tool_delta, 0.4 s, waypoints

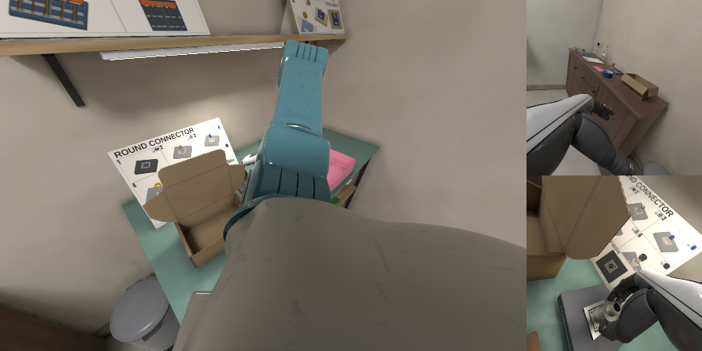R -51 500 600, -1 100 1, -92 -1 40, 35, tips 14 21 124, 24 72 126, 6 71 125. L -350 418 -253, -31 52 79, 90 -11 43, 96, tips 15 12 123, 21 -106 124, 4 -106 125. Base. Head -86 39. Camera 563, 0 63 77, 100 0 0

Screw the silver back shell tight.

R500500501500501399502t500500500i500501500m500502501 L500501500 B500500500 E501500
